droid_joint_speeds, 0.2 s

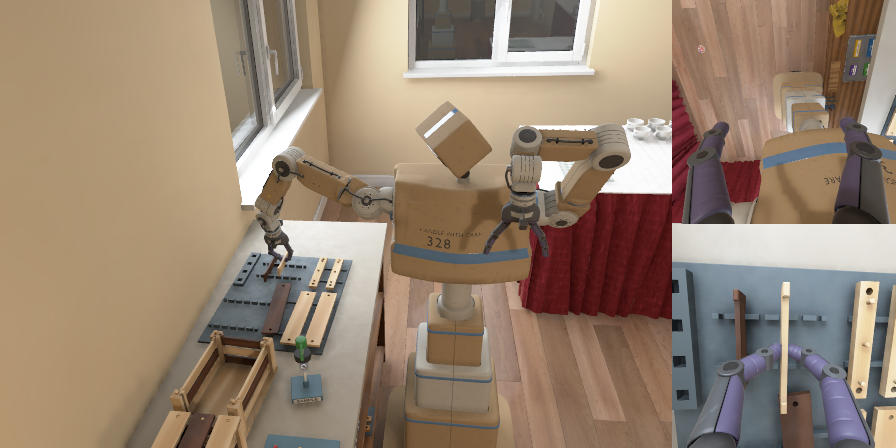R joints 39 120 -132 89 -18 22 -23, -193 -648 75, -26 8 -96, 6 100 6, 0, tips 0 -8 145, 0 8 146. L joints 152 16 -94 108 -84 60 -88, 250 132 439, 0 0 -100, 0 -100 0, 126, tips 0 75 146, 0 -74 147. Torso joints 532. Base. Camera 1541 -80 1271, -85 -17 -50, -17 98 -6

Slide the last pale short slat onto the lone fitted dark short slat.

[-0.35, 0.26, 0.41, 0.17, -0.15, 0.16, 0.01, 1.00, 0.000, 0.000, 0.000, 0.000, 0.000, 0.000, 0.00, 0.01, 0.00, 0.01, 0.00, 0.00, 0.00, 0.00, 0.000, 0.000, 0.000, 0.000, 0.000, 0.000, 0.000, 0.000, 0.000, 0.00]
